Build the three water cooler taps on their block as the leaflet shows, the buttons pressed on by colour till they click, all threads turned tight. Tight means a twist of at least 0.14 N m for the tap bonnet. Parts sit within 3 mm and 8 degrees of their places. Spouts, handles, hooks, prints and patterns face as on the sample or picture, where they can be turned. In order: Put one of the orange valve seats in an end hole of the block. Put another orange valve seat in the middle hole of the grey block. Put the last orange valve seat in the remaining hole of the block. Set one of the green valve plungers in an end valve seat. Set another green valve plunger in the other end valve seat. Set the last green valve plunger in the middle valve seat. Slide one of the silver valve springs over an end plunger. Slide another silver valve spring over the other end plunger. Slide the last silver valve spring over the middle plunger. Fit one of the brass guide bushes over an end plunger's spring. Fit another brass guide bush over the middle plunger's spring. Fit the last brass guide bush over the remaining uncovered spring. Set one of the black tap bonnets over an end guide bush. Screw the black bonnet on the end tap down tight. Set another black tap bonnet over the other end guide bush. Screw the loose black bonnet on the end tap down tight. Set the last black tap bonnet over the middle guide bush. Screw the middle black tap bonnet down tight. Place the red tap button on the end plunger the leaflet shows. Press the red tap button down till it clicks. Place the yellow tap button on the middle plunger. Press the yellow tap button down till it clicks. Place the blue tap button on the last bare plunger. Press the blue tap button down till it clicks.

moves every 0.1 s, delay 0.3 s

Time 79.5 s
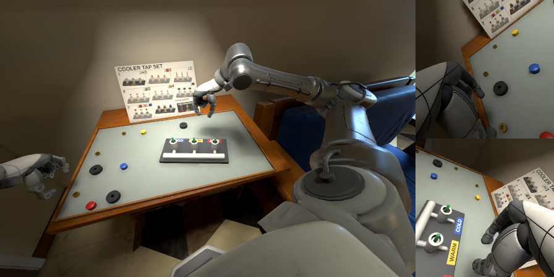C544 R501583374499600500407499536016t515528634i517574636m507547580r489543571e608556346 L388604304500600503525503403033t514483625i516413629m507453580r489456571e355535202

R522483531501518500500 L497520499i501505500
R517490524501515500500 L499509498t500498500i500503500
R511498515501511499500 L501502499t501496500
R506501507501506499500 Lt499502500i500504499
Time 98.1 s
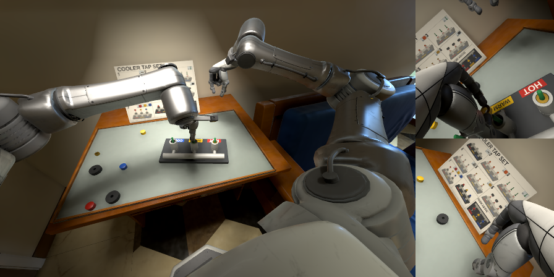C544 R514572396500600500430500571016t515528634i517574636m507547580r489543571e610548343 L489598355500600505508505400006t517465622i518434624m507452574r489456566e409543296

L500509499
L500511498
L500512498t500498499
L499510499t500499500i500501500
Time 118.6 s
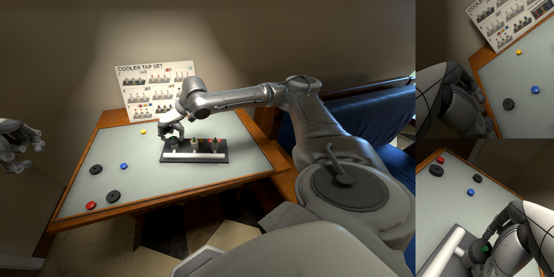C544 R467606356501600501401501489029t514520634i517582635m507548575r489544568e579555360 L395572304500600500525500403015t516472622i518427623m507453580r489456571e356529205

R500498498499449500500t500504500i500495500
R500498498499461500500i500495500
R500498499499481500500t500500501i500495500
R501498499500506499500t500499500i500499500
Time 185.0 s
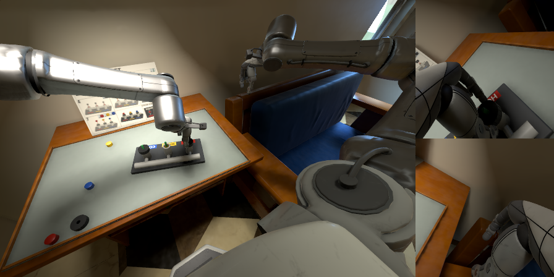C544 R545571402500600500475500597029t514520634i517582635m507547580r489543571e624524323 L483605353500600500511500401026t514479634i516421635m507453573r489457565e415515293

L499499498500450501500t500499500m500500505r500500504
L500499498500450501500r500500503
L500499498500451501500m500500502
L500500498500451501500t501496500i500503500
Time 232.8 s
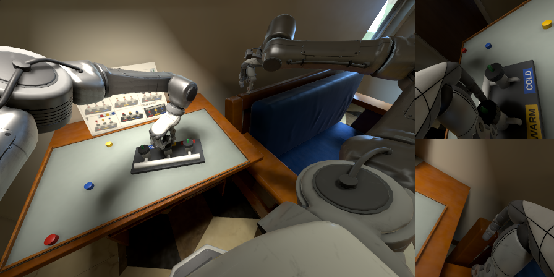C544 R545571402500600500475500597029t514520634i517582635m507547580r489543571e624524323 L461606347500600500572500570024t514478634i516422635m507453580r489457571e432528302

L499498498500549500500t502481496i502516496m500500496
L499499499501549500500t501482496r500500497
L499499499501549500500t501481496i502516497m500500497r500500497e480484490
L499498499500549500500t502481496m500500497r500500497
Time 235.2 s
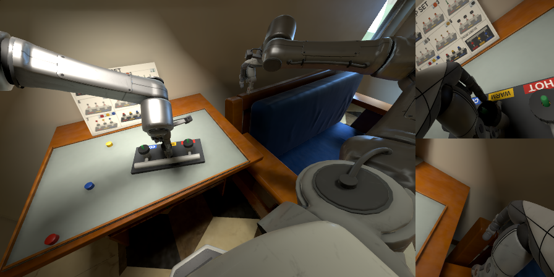C544 R545571402500600500475500597029t514520634i517582635m507547580r489543571e624524323 L460606348501600500564499423029t513481634i517418636m507453580r489457571e411508288

L500500498499451501500
L500500498499450500500
L500500498500451500500t501498500i500502500
L500499498500451500500t501494500i500505500
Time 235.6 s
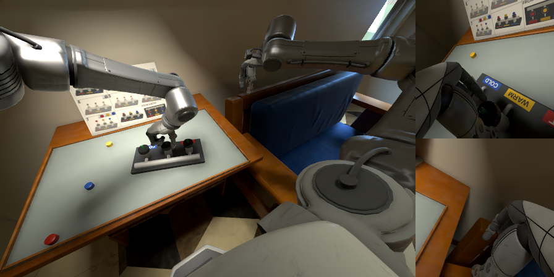C544 R545571402500600500475500597029t514520634i517582635m507547580r489543571e624524323 L460606348500600501599500487029t513481634i517418636m507453580r489457571e425514296

L500499498500455500500i500505500
L500500498500472500500t501495500i500505500
L499500498500494500500t500499500i500501500e504503501
L499500498500520500500t500493499i500507499m500500499r500499499
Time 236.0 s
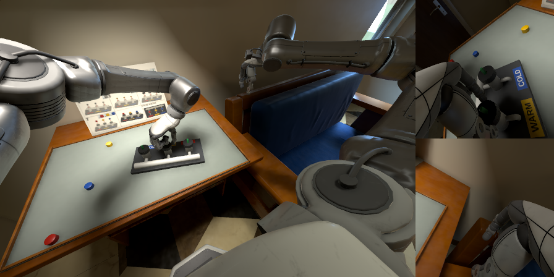C544 R545571402500600500475500597029t514520634i517582635m507547580r489543571e624524323 L460606348500600500581500558025t514478634i517421636m507453580r489457571e431525301

L499499499500540500500t501486497i501513497m500500497r500500497
L499499499500548500500t502481496i502517496m500500496r500500497
L499499498500549500500t501482496r500500497
L499499499500549500500t501481496i502517496m500500497r500500497
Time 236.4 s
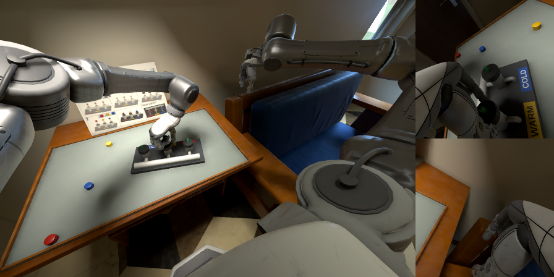C544 R545570402500600500475500597029t514520634i517582635m507547580r489543571e624524323 L460606348500600500584500554022t514477635i516423636m507453579r489457571e432526301

L499499499500549500500t502480495m500500497r500500497
L499499499501549500500t502481495m500500497r500500497
L499499499501550500500t501481495m500500497r500499497
L499499499500550500500t501481496m500500497r500499497e467488483
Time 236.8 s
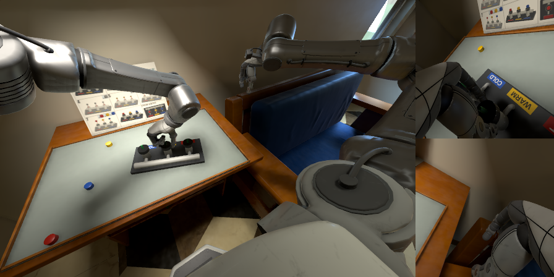C544 R545570402500600500475500597029t514520634i517582635m507547580r489543571e624524323 L460606348500600500598500483021t514476634i516425635m507453575r489457567e427516297

L499499499500549499500t501485497i502512497r500500498
L499499499500549499500t500495499i500504499m500500501r500501501
L498499499501546499500t500501500i500499500m500500502
L498499499501529499500r500500502
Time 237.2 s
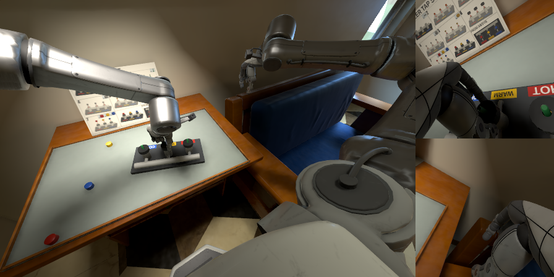C544 R545571402500600500475500597029t514520634i517582635m507547580r489543571e624524323 L461606348499600500560500420021t514477634i516425635m507453571r489456563e415509291

L498499499501507499500i500499500e495499496
L500499499500481499500t500501500i500499500
L501498499500460500500t500502500i500497500
L500499499500452500500t499504500i500496500
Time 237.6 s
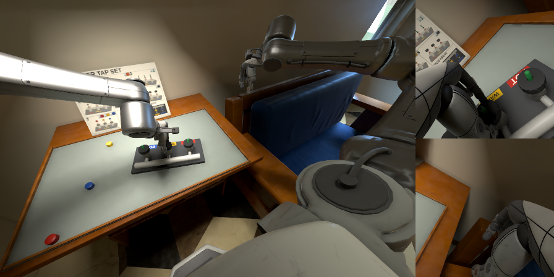C544 R545571402500600500475500597029t514520634i517582635m507547580r489543571e624524323 L461606348500600500512500401024t514479634i516423635m507453573r489457564e401510283

L499499499500450500500
L499499499500450501500t500501500i500498500m500500503r500500503
L500499498500450501500t500499500i500499500m500500505r500500504
L500499497500450501500i500499500m500500506r500500505
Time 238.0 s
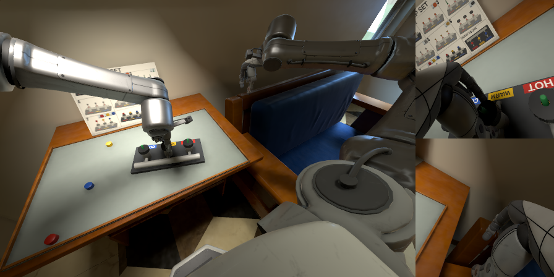C544 R545571402500600500475500597029t514520634i517582635m507547580r489543571e624524323 L460606348501600500563499423029t513482634i516420635m507453573r489456565e411509289

L500500498500450501500t500499500
L500500498500450500500r500500502e523524514
L500500498499451500500t500498500i500502500m500500501r500500502
L500499498499451500500t501494500i500505500
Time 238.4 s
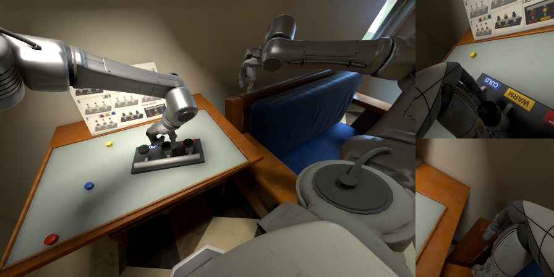C544 R545571402500600500475500597029t514520634i517582635m507547580r489543571e624524323 L460606348500600501599500487029t513481634i516418635m507453578r489457569e425514296

L500499498500455500500
L500500498500472500500t501495500i500505500
L499500498500494500500t500500499i500505500
L499500498500519500500t500494499i500506499r500500499
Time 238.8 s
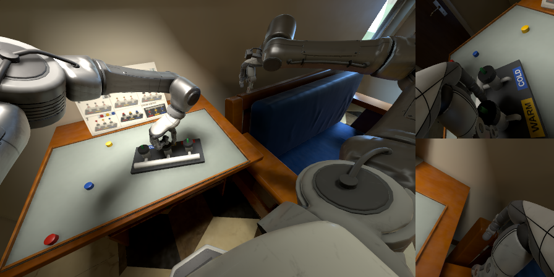C544 R545570402500600500475500597029t514520634i517582635m507547580r489543571e624524323 L460606348500600500582500558025t514478634i516421635m507453580r489457571e432525301

L499500499500539500500t501487497i501511497m500500497r500500497
L500499499500548500500t501480496i502515496
L499499499500549500500t501481496m500500496r500500497
L499499499500549499500t501482496i502515496m500500497r500500497
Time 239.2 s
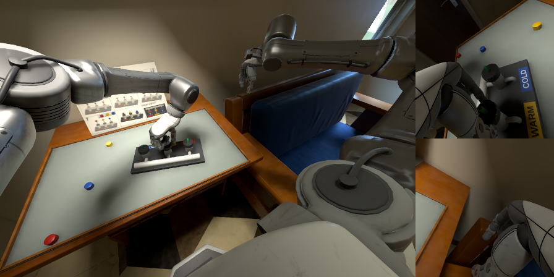C544 R545570402500600500475500597029t514520634i517582635m507547580r489543571e624524323 L460606347500600500584500554023t514478634i516424635m507453580r489456571e432527301

L499498499501549499500t501482496m500500497r500500497e482477487
L499499499501549500500t501482496m500500497r500500497
L499499499500549500500t501482496m500500497r500499497
L499499499500549500500t501482496m500500497r500499497
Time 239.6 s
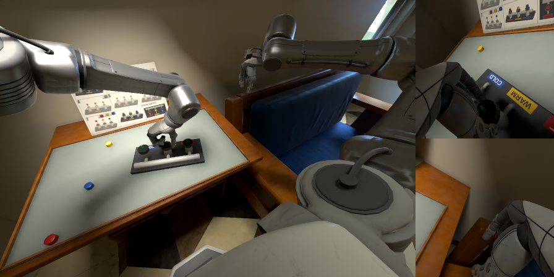C544 R545570402500600500475500597029t514520634i517582635m507547580r489543571e624524323 L460606348500600500598500482021t514476634i516425635m507453575r489456567e427516297

L499499499501549499500t501486498i502511498r500500498
L499499499500549499500t500495499i500504499m500500501r500501501
L499499499500546499500t500501500i500499500m500500502r500501502e462503481
L498499499501528499500
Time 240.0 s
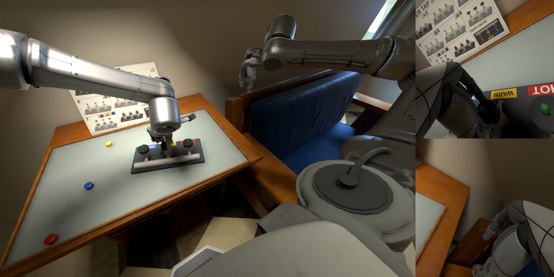C544 R545570402500600500475500597029t514520634i517582635m507547580r489543571e624524323 L461606348499600500560500420021t514477634i516425635m507453571r489455563e415509291

L498499499501506499500t500501500i500499500
L499499500500480499500
L500498500500460499500t500503500i500497500
L501499499500452500500
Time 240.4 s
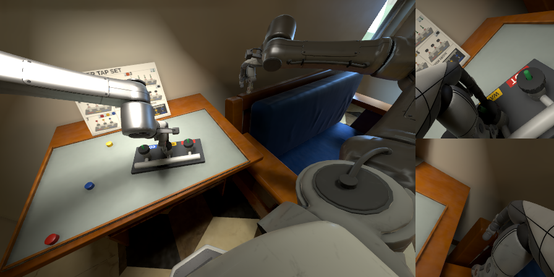C544 R545571402500600500475500597029t514520634i517582635m507547580r489543571e624524323 L461607348499600500512500401024t514478634i516423635m507453573r489457565e402509283

L500499498500450501500i500498500
L499499498500450501500i500499500m500500502r500500502e539509520
L499499498500450501500i500499500m500500504r500500504
L499500498500450501500m500500505r500500505
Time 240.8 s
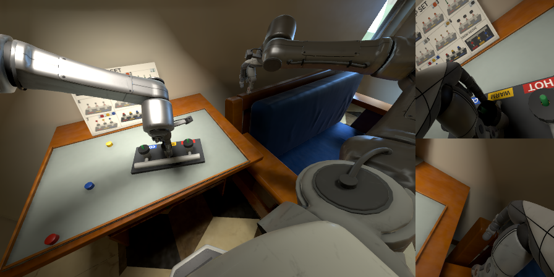C544 R545571402500600500475500597029t514520634i517582635m507547580r489543571e624524323 L461606348501600500563499423028t513481634i516420635m507453573r489457565e411509289

L500500498500450500500t500499500i500499500m499500505r500500504
L500499498500450500500
L500500498499450500500t500498500i500501500r500500502
L500500498500451500500t501495500i500504500r500500501
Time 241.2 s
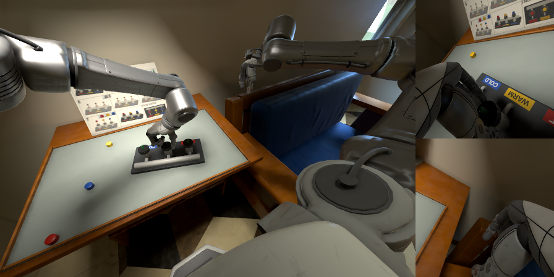C544 R545571402500600500475500597029t514520634i517582635m507547580r489543571e624524323 L460606348500600500599500487029t513481634i516419635m507453577r489457569e425515296

L500500498500455500500
L500500498499472500500t501495500i500504500
L499499499500490500500t500501500i500504500
L499499498
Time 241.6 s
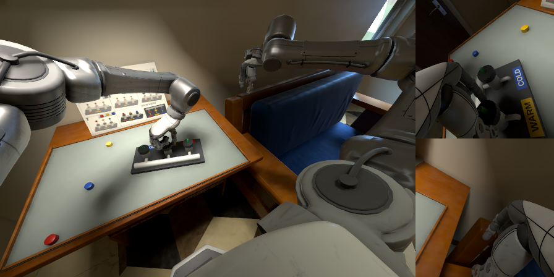C544 R545571402500600500475500597029t514520634i517582635m507547580r489543571e624524323 L460606348500600501582500558025t514478634i516421635m506453579r489457571e431525301

Lt501494499i501504500r500500499
L500499499500504500500t501486497i501510498m500500497r500500497
L499500499500521500500t502480496i502515497
L499500499500540500500t501482496m500500496r500500497
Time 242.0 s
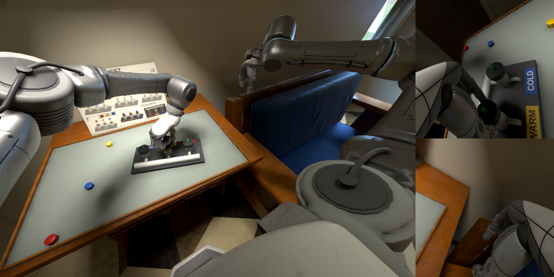C544 R545571402500600500475500597029t514520634i517582635m507547580r489543571e624524323 L460606347500600500571500571025t514479634i516423635m506454579r489457571e431530302

L499499499500548500500t502482496i502516496m500500497r500500497e497474492
L499499499500549500500t502482496m500500497r500500497
L498499499500549500500t502482496m500500497r500500497
L499499499501549500500t502482496m501500497r500499497
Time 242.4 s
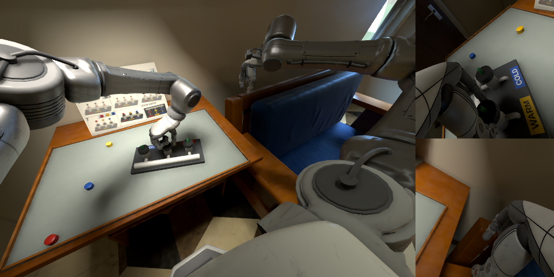C544 R545571402500600500475500597029t514520634i517582635m507547580r489543571e624524323 L460607348500600500593500537021t514476634i517424635m506453576r489457568e431525301

L499499499501549500500t502482496m501500497r500499497
L499499499500548500500t502482496m500500497r500499497
L499499500500548499500t502482496m500499497
L499499500500549499500t501486498i501511498m500499499e462494481
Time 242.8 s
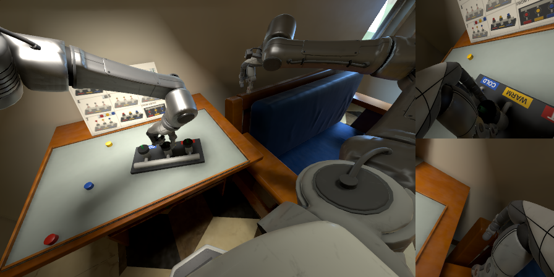C544 R545570402500600500475500597029t514520634i517582635m507547580r489543571e624524323 L460606348500600500593500464021t514477634i517424635m507453572r489456564e425514296

L499499499501549499500t500495499i500504499m500500501r500500501
L499499499501545499500t500500499i500499500m500501502
L499499499500528499500t500501500
L498499500500506499500i500499500
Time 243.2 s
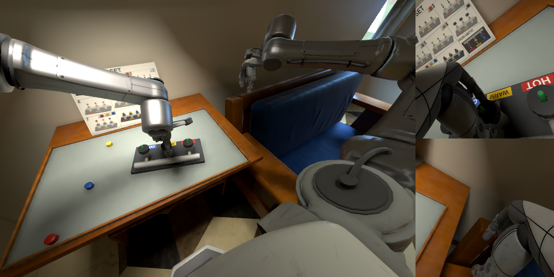C544 R545570402500600500475500597029t514520634i517582635m507547580r489543571e624524323 L461606348499600500544500410022t514477634i516424635m507453569r489455562e411509289

L499499500500480499500t500501500
L500499499500461499500t500502500i500497500e532498518
L501499499501452500500
L500499499500449501500
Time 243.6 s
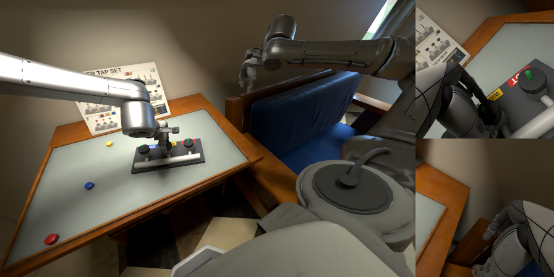C544 R545570402500600500475500597029t514520634i517582635m507547580r489543571e624524323 L461606348500600500517500401025t514479634i516423635m507454571r489455563e401510283

L499500499500450501500m500500501r500500501
L499500498500450500500i500499500m500500505r500501504
L499499497500449500500m500500506r500501505
L500499498500450501500i500499500m500500505r500501505
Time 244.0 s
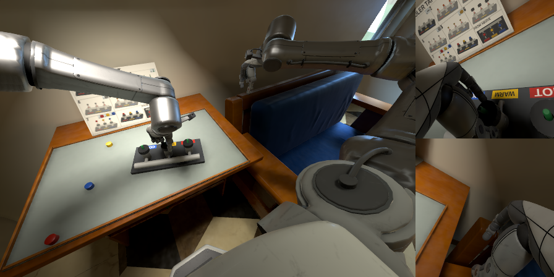C544 R545571402500600500475500597029t514520634i517582635m507547580r489543571e624524323 L460607348500600500577500436028t513481634i516420635m507454571r489455563e415510291

L501500498500450501500
L501500498500450500500t500498500i500501500m500499504r500500504
L500499498499451500500t501495500i500504500
L499499498499455500500
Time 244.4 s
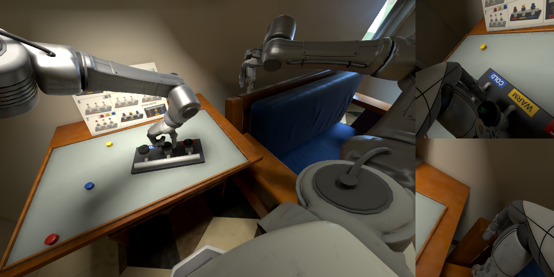C544 R545571402500600500475500597029t514520634i517582635m507547580r489543571e624524323 L460607348500600501600500505029t513481634i516419635m507454577r489457568e427518298

L500500498500472500500t501496500i500504500
L499500498500494500500t500501500i500504500
L499499498500519500500t499500500i500499500
L499499499501539500500t500493499i500505499m500500499r500500499e501478495
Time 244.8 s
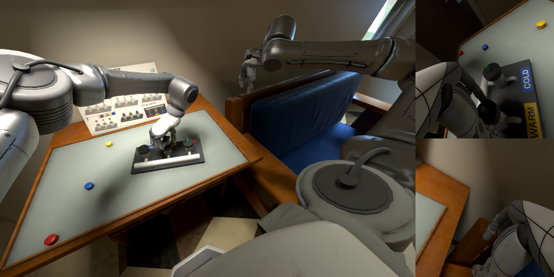C544 R545571402500600500475500597029t514520634i517582635m507547580r489543571e624524323 L460606347500600500573500568024t514478634i516422635m507453580r489457572e431529302

L500499499501548500500t501485498i501511498m500500496r500500497
L500499499500550500500t501482496i502516496
L499499499500549500500t501483496m500500496r500500497
L499499498500549500500t501482496i502517496m500500497r500500497
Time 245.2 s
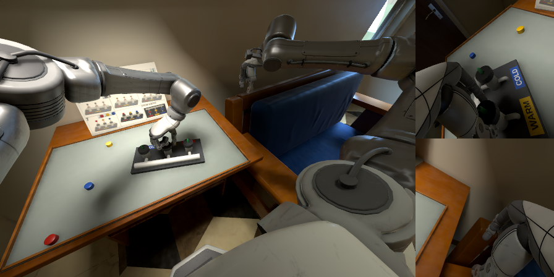C544 R545571402500600500475500597029t514520634i517582635m507547580r489543571e624524323 L460607348500600500593500537024t514478634i516423635m507453580r489457571e431525301

L499499498500549500500t501482496m500500497r500500497
L499499499500549500500t501482496m500500497r500500497
L499499499500549500500t501482496m500500497r500499497
L499499499500549499500t501486498i501512498r500500498e463493481
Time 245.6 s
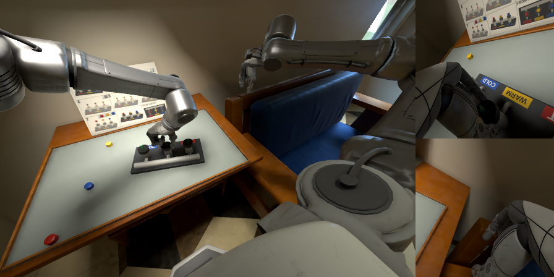C544 R545571402500600500475500597029t514520634i517582635m507547580r489543571e624524323 L460607348500600500593500464022t514477634i517425635m507453575r489456567e424515296

L499499499501550499500t500495499i500504499m500500501r500500501
L498499498501546499500t500501500i500499500m500500502
L498499499501529499500
L499499499500507499500t500501500i501500500
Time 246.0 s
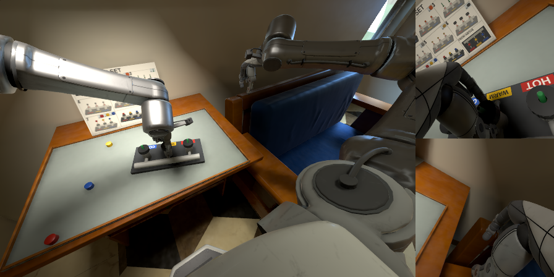C544 R545571402500600500475500597029t514520634i517582635m507547580r489543571e624524323 L461607348500600499545500410023t514478634i516425635m507453572r489456564e411510289

L500499499500481499500t500501500i500499500
L500499499500460500500t499503500i500497500e533498518
L500499499500451500500
L500499499500450500500
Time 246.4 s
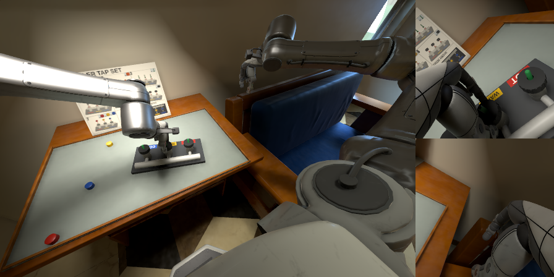C544 R545571402500600500475500597029t514520634i517582635m507547580r489543571e624524323 L461607348500600500516500401025t514479634i517423635m507453574r489456565e401510283

L499499498500450501500t500499500i500498500m500500503r500500503
L499499498500450501500t500499500m500500505r500500504
L499499498500450501500m500500505r500500504
L500500498500450501500i500499500r500500503
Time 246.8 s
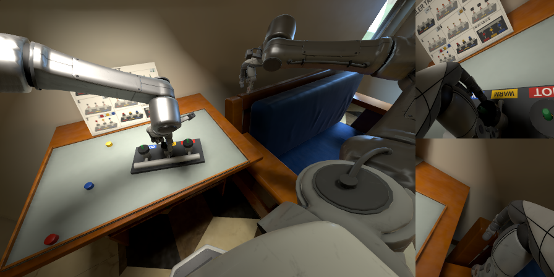C544 R545571402500600500475500597029t514520634i517582635m507547580r489543571e624524323 L460607348501600500577499436029t513482634i516420635m507453574r489456566e414511291

L500500498500450501500m499500502
L500500498500451500500t500498500i500501500
L500500498500452500500t501495500i500504500
L499500498499455500500t501495500e512522508
